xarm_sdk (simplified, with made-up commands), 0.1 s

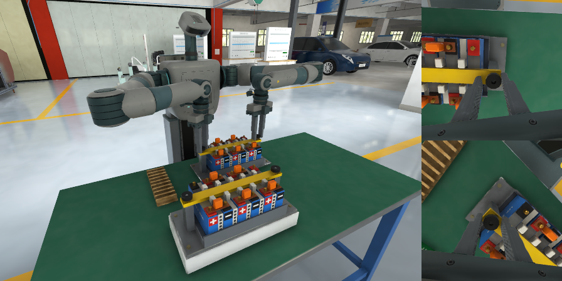R 378 -121 129, 0 0 -100, -47 88 0, 37. L 408 170 130, 0 0 -100, -9 100 0, 37. Base. Camera 1095 -490 538, -79 45 -42, 50 86 -2
right.set_servo_cartesian([378.0, -121.4, 128.9, 180.0, 0.0, -152.1])
right.set_gripper_position(245)
left.set_servo_cartesian([408.2, 169.8, 130.3, -179.9, 0.1, -174.6])
left.set_gripper_position(245)
base.move(0.0, 0.0, 0.0)

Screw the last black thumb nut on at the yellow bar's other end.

right.set_servo_cartesian([378.0, -121.5, 129.0, 179.9, 0.0, -116.6])
left.set_servo_cartesian([408.5, 170.6, 130.4, -179.9, 0.0, -139.1])
